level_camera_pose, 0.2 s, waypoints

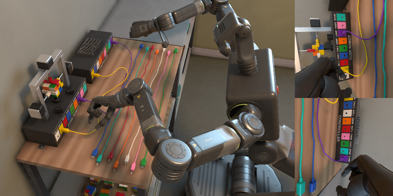R -56 845 1315, -24 65 72, -95 -1 -31, 12, tips 15 27 124, 15 66 125, 6 44 74, -10 40 66, -21 39 60. L -197 845 724, -52 65 -55, 73 1 -68, 12, tips 15 -28 124, 15 -66 125, 7 -42 73, -10 -40 66, -21 -39 59. Base. Camera 930, 0 70 71, 100 0 0
R486711579476565572405499469012t500500500i500500500m500500500r500500500l500500500 L451711431448565445573501432012t500500500i500500500m500500500r500500500l500500500 B500500500

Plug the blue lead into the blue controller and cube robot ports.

R490716580496565576400500494012 L451716420464565433588500452012i500501500l499499499
